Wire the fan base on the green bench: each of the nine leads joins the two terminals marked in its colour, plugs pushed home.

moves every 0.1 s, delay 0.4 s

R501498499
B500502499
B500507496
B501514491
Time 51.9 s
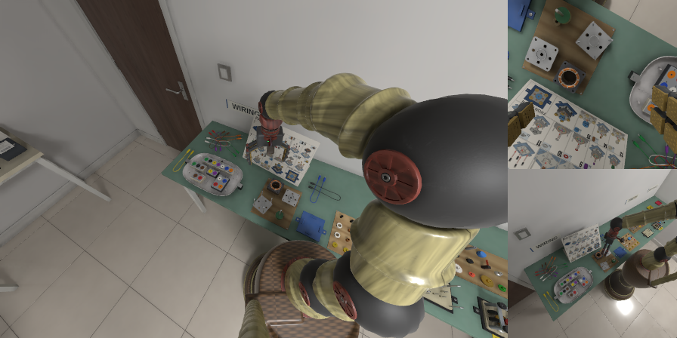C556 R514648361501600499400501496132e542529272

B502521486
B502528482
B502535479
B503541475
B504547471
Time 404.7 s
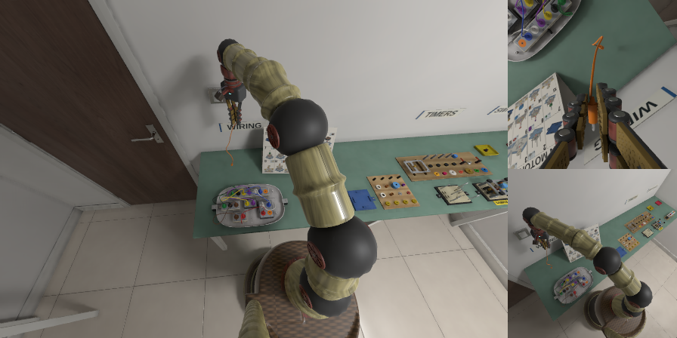C556 R482633407500600501420499561011e524554309

R572498468500534499500
R572498471499534499500
R570499475499534499500
R567499479499534499500
R559499482499534499500
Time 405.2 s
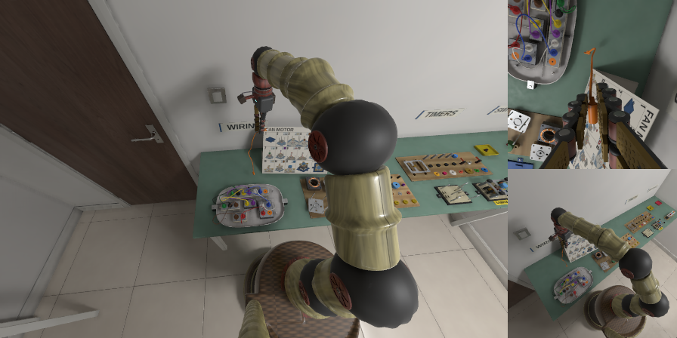C556 R511633393499600501471499596011e538543291

R550498485499534499500
R541498487500531499500
R535500489500526499500
R532507492500519499500
R528515495500513500500
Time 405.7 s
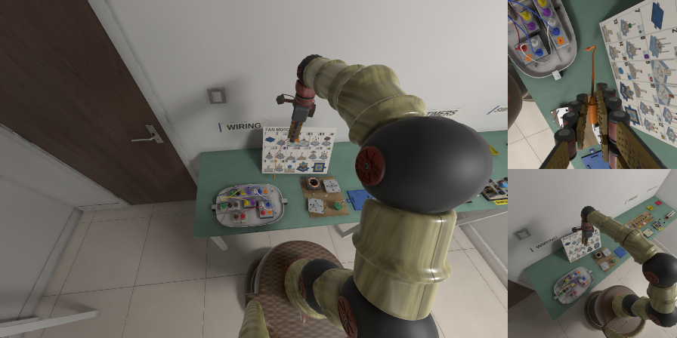C556 R545633381500600500532500595011e548539278

R519530496501506501500
R507541496503502503500
R486544494509500508500
R467541491515500514500
R455537488519499518500
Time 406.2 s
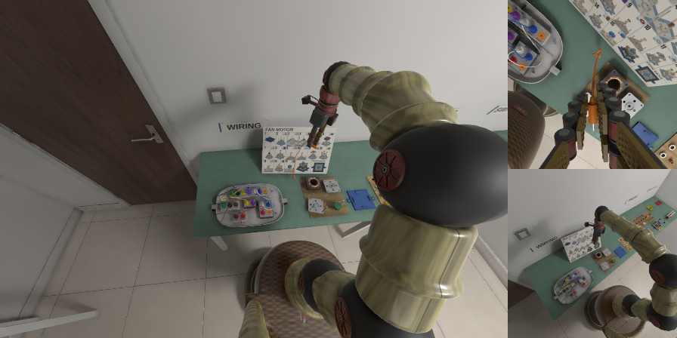C556 R563636377500600500568500573011e552539276

R451536487520499520500
R452538489520500520500
R454540490520500520500
R456542491520500520500
R457542490519500519500
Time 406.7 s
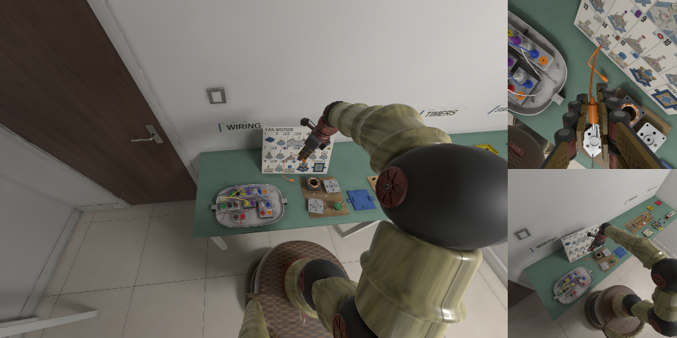C556 R554658373482597518569500572011e552541269

R461540491518500518500
R464538491516500516500
R469536493514500514500
R474535495512500511500
R483534497509500508500
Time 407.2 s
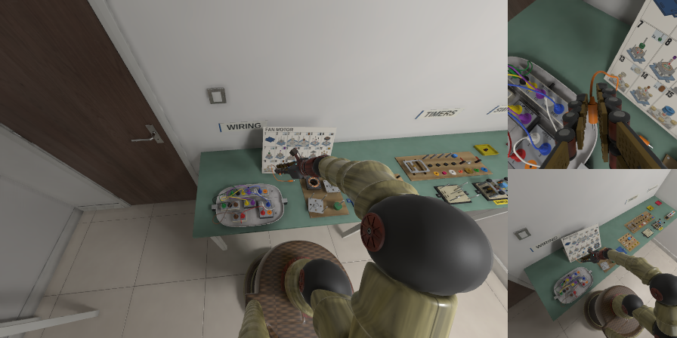C556 R530680368452574546570500572011e550556261

R491532498506500505500
R497525498
R500518498
R501510498
hold
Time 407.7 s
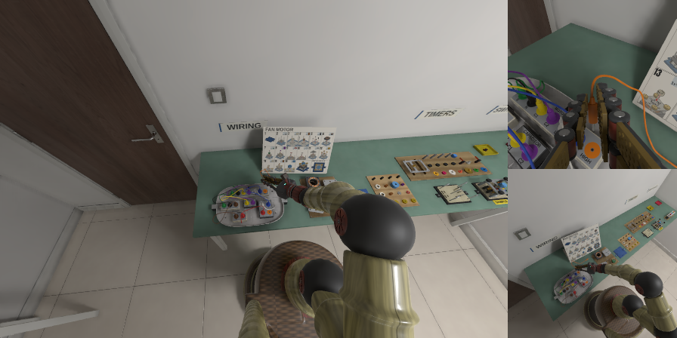C556 R515700365438551560570501572011e552573274

R500499500
hold
hold
hold
hold
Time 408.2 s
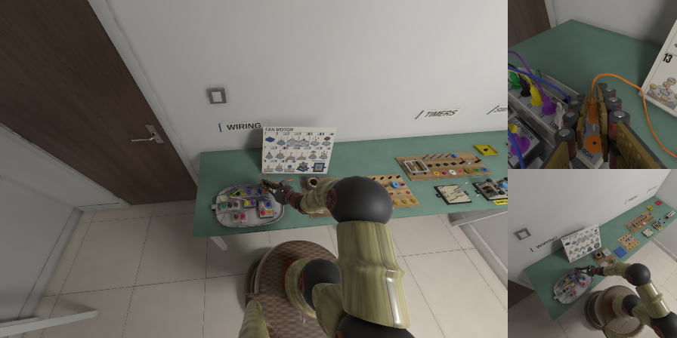C556 R514709364437548561570500572011e553579284

hold
hold
R505505496
R508511492
R506512494
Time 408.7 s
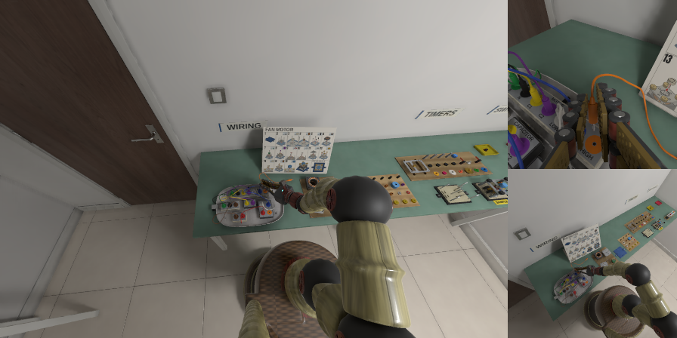C556 R514709364437548561570500572011e553579284

R502508499
R499505501
R498504501
R499503500
R500503499
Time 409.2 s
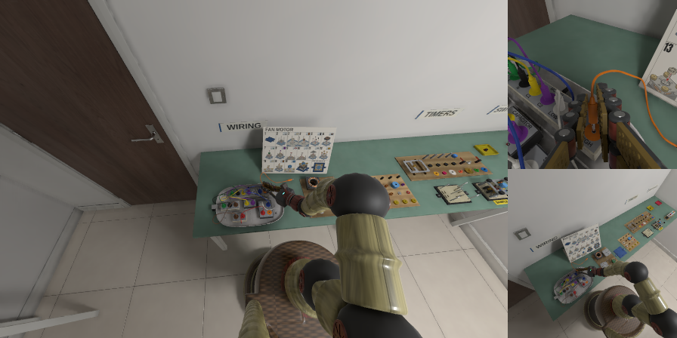C556 R515714363437548561570500572011e554581287

R502500498
R503500496
R505499494
R507499492
R508499491
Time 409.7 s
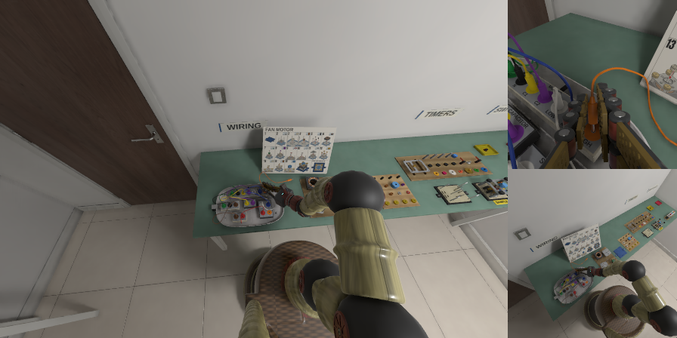C556 R515716363437547561569500572011e554583290

R508500491
hold
hold
hold
hold
